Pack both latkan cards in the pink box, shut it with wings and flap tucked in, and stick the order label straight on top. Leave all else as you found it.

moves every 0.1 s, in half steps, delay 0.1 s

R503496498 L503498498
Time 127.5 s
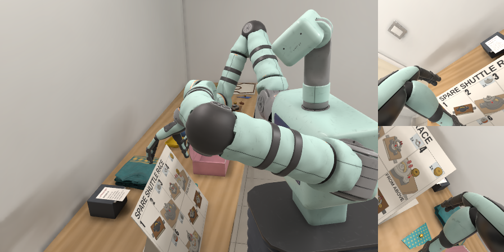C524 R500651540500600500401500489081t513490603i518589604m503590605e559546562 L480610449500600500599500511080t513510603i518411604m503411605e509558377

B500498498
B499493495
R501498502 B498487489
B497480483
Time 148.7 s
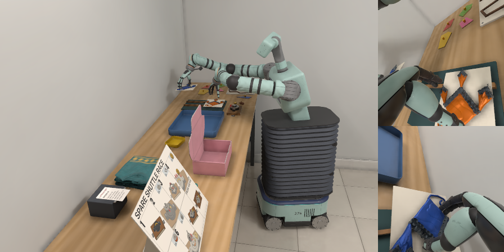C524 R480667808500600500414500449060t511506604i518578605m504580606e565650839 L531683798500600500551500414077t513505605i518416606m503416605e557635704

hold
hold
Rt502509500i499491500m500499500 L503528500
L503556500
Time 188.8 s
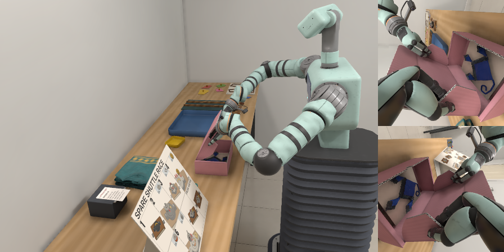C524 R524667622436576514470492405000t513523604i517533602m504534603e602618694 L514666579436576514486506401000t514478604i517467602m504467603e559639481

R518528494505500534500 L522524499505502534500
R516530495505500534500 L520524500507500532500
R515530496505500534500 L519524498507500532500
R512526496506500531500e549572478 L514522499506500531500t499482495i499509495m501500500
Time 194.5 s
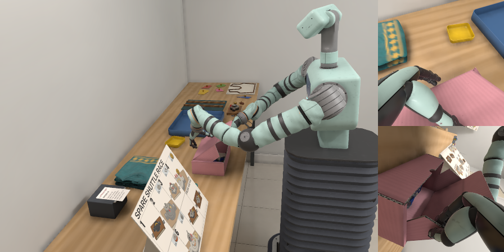C524 R528675622413546518474489404000t512523604i517533602m504535604e620645690 L506677605558572539581444483080t512511603i517411604m504410605e550641529

hold
Rt501508498i499494497m500497498
Rt500501500i500499500m500499500
Rt500499500i500501500m500501500
Rt500499500i500501501m500502500
Rt500498500i500502501m500503500
Rt500498500i500503501m500503500
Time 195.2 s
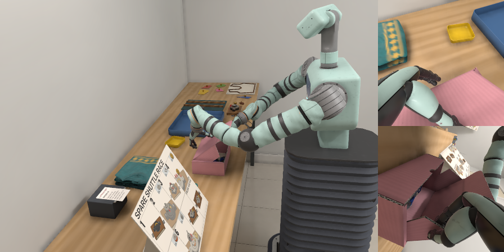C524 R528675622413546518474489404002t512521604i517534602m505537604e620645690 L506677605558572539581444483080t512511603i517411604m504410605e550641529

Rt501493500i501516501m500511501 L503496498
Rt501489500i501525502m500520502
Rt501486500i501528502m500522501
Rt500484500i500522501m499521500
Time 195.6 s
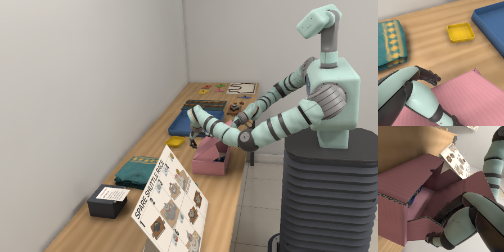C524 R528675622413546518474488404025t513513604i518551605m505551605e620645690 L506677605558572539581444483080t513511603i517411604m504410605e550641529

Rt500485501i500522500m499519500
Rt500484499i500521500m499520501
Ri500518500m500522500
Rt500494498i500511499m500517499 Lt500499500
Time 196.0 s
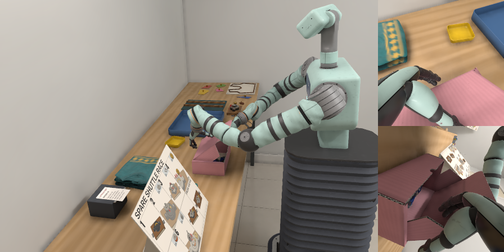C524 R528675622413546518474488404071t513494604i518579606m504576606e620645690 L506677605558572539581444483080t513511603i517411604m504410605e550641529

Rt500497499i500507498
hold
hold
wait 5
R501498502 Lt500498500
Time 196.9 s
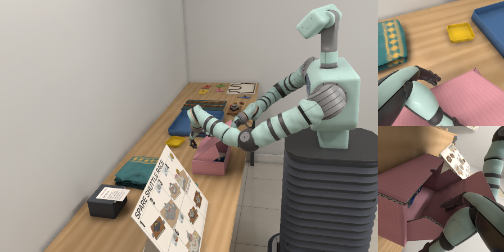C524 R528675622413546518474488404081t513489603i518586605m504589605e620645690 L506677605558572539581444483080t513511603i517411604m504410605e550641529

R503498508
R507496510
R509496508 Lt500497500
R519494505 Lt499497501
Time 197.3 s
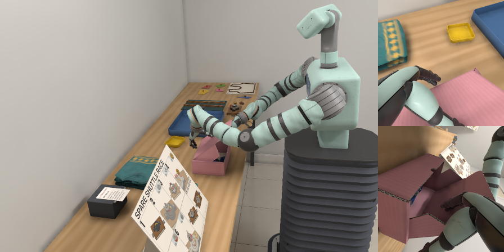C524 R529675624413546518474488404081t513489603i518586605m504589605e621645691 L506677605558571539581444483080t513510603i517411604m504410605e550641529

R536490498 Lt499496501
R547486509499502498500 Lt499496501
R549484538498506494500 Lt499495501
R544482562495510486500 Lt499495501
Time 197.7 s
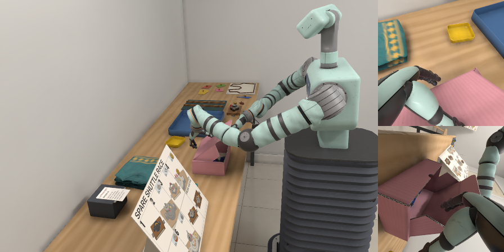C524 R537674626414547519472488405081t513489603i518586605m504589605e627644694 L506677605558571539581444483080t514508603i517411604m504410605e550641529

R536478571489516478500 Lt499497500
R524478555484520469500 Lt499498500
R514478525482524463500 L499500498
R508480504481528459500 L496500498
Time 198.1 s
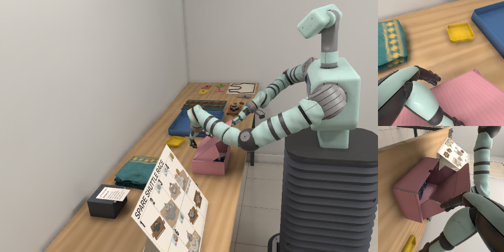C524 R545670639427564524458486410081t513489603i518586605m504589605e634631702 L506677605558571539581444483080t514507603i517411604m504410605e550641529

R507480500480528457500 L496498498501502502500
R509478498480528457500 L499498498t499499500
R508478501481528459500 L502502499
R508480501481528459500e463456501 L503506498
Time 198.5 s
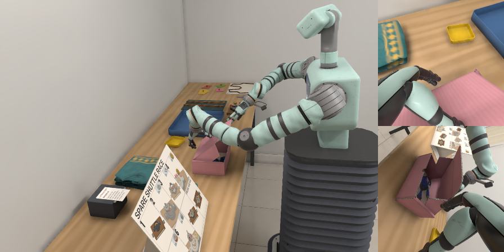C524 R547667640457587525436490424081t513489603i518587605m504589605e627622703 L505677605558571539581444482080t513506603i517411604m504410605e550640529

R508480501480526457500e464456499 L503510498
R506480501480526457500 L503510498
R506482501480528457500 L503510498
R509480498479528459500 L502510496
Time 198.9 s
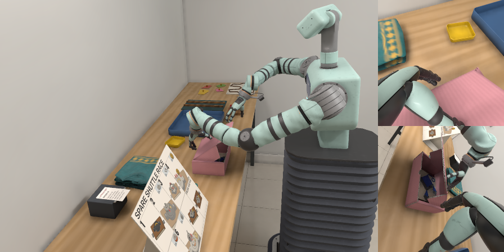C524 R549664640491598516420503440081t513489603i518587605m504589605e620613703 L505679605559571539581444481080t514507603i517411604m504410605e551641530

R510480493479528459500 L502510496
R516476475480528457500 L503508498t497498500
R525470453480526457500
R529464435481526459500
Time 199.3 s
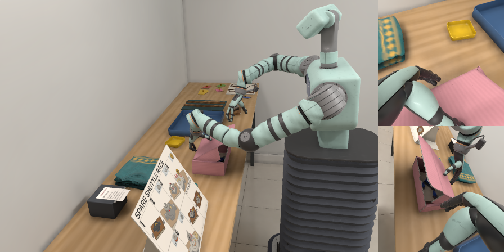C524 R553660636525597498413521456081t513489603i518587605m504589605e614608702 L505681605559571538581444482080t514507603i517411604m504410605e551641530

R533462425481528459500
R531464419479528459500
R525470413480526460500
R511484412483522465500
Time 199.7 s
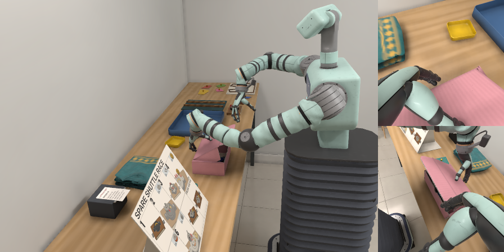C524 R560652619550583476415543470081t513489603i518587605m504589605e604604698 L505681605559571539581444482080t514507603i517411604m504410605e551641530

R490504414486516475500 Lt496498500
R476516418489512483500
R472520421491512484500
R474520439494508489500
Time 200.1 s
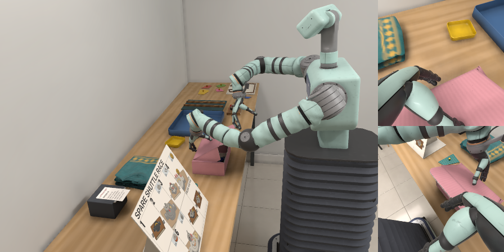C524 R558653600562569462421556475081t513489603i518588605m504589605e591607688 L505681605558571539581444482080t514507603i517411604m504410605e551641530

R479520473498504497500
R489522496500502507500
R501530502503500520500m499504499
R506536501506500528500m498506499
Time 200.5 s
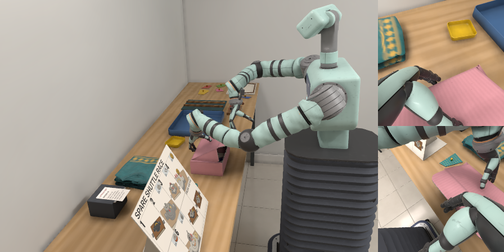C524 R554658594561568460421556476081t513489603i518588605m505584606e585611681 L505681605558572539581444482080t512505603i517411604m504409605e551641530

R506538501507502530500m498508499 Lt500500501m500503501
R501538502507502532500m498510498 Lt501503501
R498538501507500532500m498509498 Lt502504501m499505502
R496538501507500532500m498510498 Lm499506501
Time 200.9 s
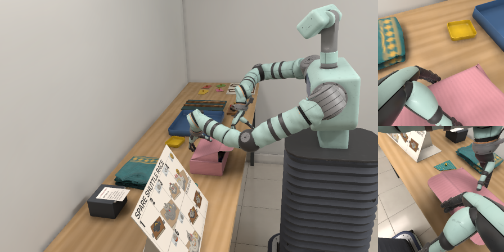C524 R555667595543582463410538479081t513489603i518588605m504584606e588616683 L505682605558572539581445482080t511507604i518410604m505407604e551642530

R491536502508500534500m498513498 Lt501502500
R488534504508500537500m497516497 L504498499499500498500i500502501m498509502
R484532505509500538500m497518497 Lm498511502
R481530505509502538500m497519496 Lt501501500i500504502m498513503
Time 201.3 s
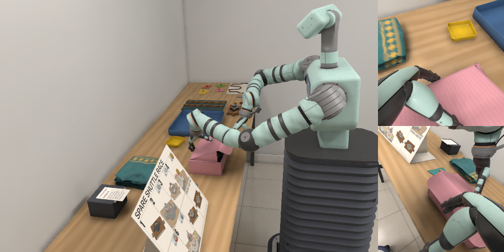C524 R552676595521592469403515480081t513489603i518588605m504584606e591624684 L505681605558572538581445482080t512510603i518408603m505404604e551641530

R480526503508502537500m497516496 Lm498513503
R480520503508500537500m498513496 Li500503501m498513502
R478516504509500538500 Li500499500
R482512503506500531500 L506500498501500504500t498496502m499509501
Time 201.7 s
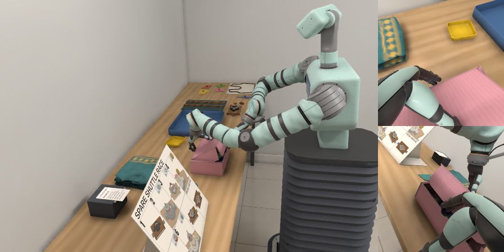C524 R547682596495597475403490480081t513489603i518588605m502592605e596634683 L505681605558572538581444482080t514515602i518412605m503412606e551641530

R491506502503500518500 L510504497501500512500t498494502
R498502501503502510500m500509497 L513506498503498518500t497492503m500505501
R502500499502502509500m501508497 L513508498505500519500t496490503m500503500
R503500498502500509500m501506497 L513508498505500519500t495489504m500501500
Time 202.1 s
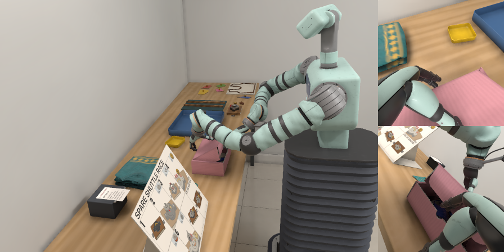C524 R545684597483596478404478480081t513489603i518588605m502594605e600640682 L506682604552575540585451481080t516516601i518412604m503416606e552644527

R504502499502500509500m500504498 L510508497503500518500t494489504m501500500
R504502499502500509500m500504498 L509508498502500513500t494489504m501500500
Rm499504498 Lt493488503m500499500
Rm499504499 L504506499501500504500t493488503m500499500
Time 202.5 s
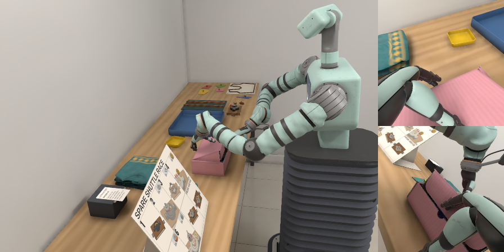C524 R546685597477595479406473479081t513489603i518588605m504593604e602643681 L507682604545579542590460480080t515513602i518412604m503413606e554648523

Rm498504499
Rm498504499 Lt493490502m500501500
Rm497504499 Lm499501500
hold
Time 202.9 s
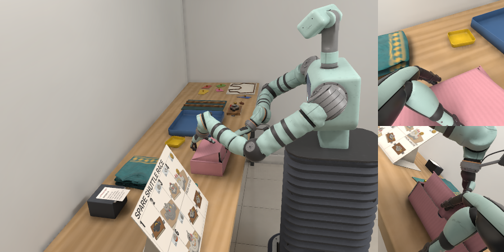C524 R546685597477595479406473479081t513489603i518588605m505590605e602643681 L507682604544579542590461480080t513510603i518412604m504410605e555648523

hold
Rm497505499
Lt496494501
Rm496506498 Lt496495501
Lm500503501
Lt496496501
R500496500
R512494499 L504504499501500504500t496497500
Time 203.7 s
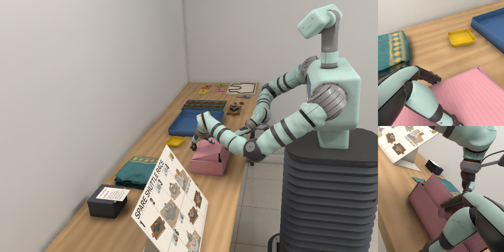C524 R546685597477595479406473479081t513489603i518588605m503589605e602643681 L507683604544580542590461480080t512508604i518412604m504409605e555648523

R522488499 L507506500502500509500t496498500
R528478501 L509506498502500516500m499503501
R531468504m502497501 L510508497503500520500t497498500
R528456514m503495501 L510508497504500522500
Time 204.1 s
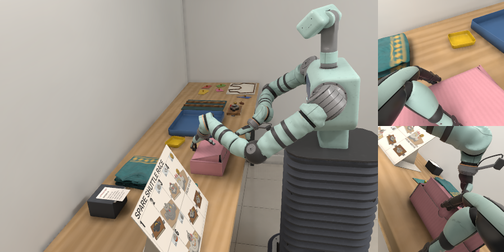C524 R549683597477595479406473480081t513489603i518588605m500595604e604644682 L507684604539582543592467479080t511509604i518412604m504410605e556650521

R521454521m503495501 L509508496506500521500t499499500
R512472513 L508508497506500521500
Rm500499501 L506508498505500519500t499500500m500502500
L506510498t500500501
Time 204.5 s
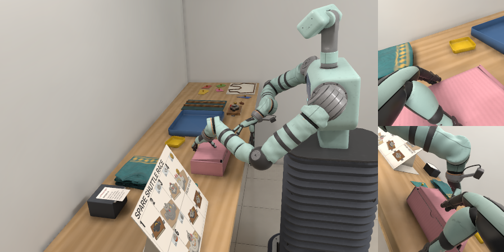C524 R554675600477595479406473480081t513489603i518588605m504590605e606640686 L508685604526585546596483479080t511509603i518412605m503411606e560655517

L504508499501500504500
L504508499t500499500
L504508499t499499500
Lm501500500
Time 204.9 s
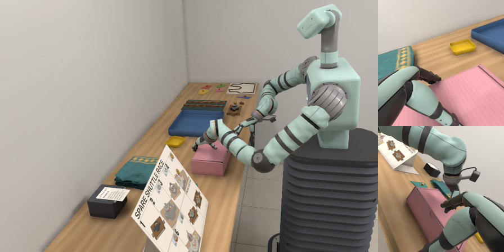C524 R554675600477595479406473480081t513489603i518588605m503590605e606640686 L508687604522586547597487478080t512510603i518412605m503412606e562657516

L502502499
Lm500499500
Lt499500501
hold
Lt498499500
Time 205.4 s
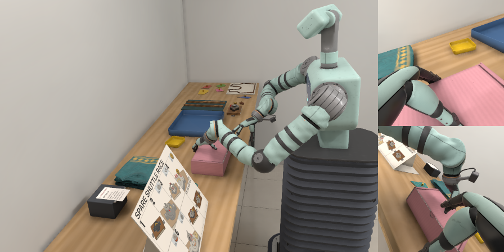C524 R554675600477595479406473480081t513489603i518588605m503590605e606640686 L508688604522586547597487478080t513511603i518412604m503411606e562657516

hold
hold
hold
hold
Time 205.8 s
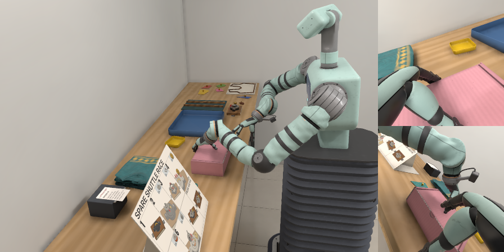C524 R554675600477595479406473480081t513489603i518588605m503590605e606640686 L508688604522586547597487478080t513511603i518412604m503411606e562657516

hold
hold
Lt498497501
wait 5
Li500498499
hold
Lt498497500
hold
hold
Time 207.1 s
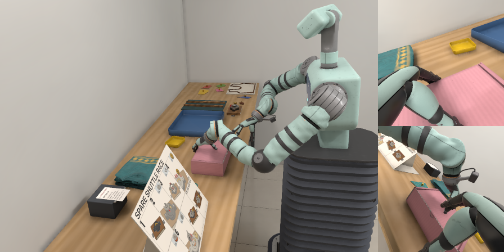C524 R554675600477595479406473480081t513489603i518588605m503590605e606640686 L508688604522586547597487478080t513511603i518412604m503411606e562657516

Lt498496501
Lt498496501
Lt498495501
Lt498494501
Lt499493501
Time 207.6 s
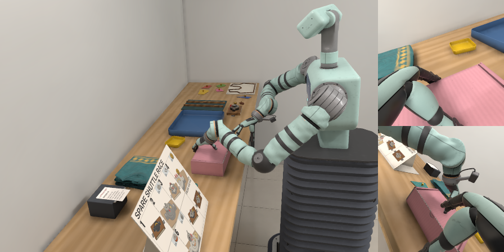C524 R554675600477595479406473480081t513489603i518588605m503590605e606640686 L508688604522586547597487478080t513510603i518412604m503411606e562657516

Li500497499
hold
Lt498497500
Lt498498500i500501500
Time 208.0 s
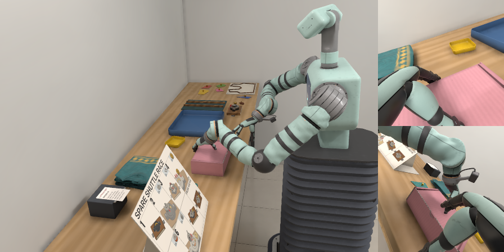C524 R554675600477595479406473480081t513489603i518588605m503590605e606640686 L508688604522586547597487478080t513507603i518409604m503411606e562657516

Lt498499500
Lt498498500
hold
Lt497498500
hold
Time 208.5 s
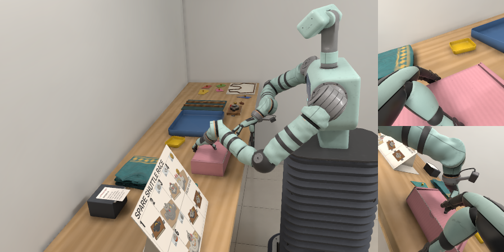C524 R554675600477595479406473480081t513489603i518588605m503590605e606640686 L508688604522586547597487478080t513508603i518411604m503411606e562657516

R500498503t500506502i500498501m500498500 L502498499t498494502i500504501m500501499
R484496532495508504500t500512502i500492501m500493500e516482521 L496470501t499488502i500510501m500505499
R466496571489520508500t500516501i500488501m500488500e540474540 L487434502t500490502m500505500
R459496591487526510500t500512500i500489500m500489500 L489426498498510504500i500507500m500506500
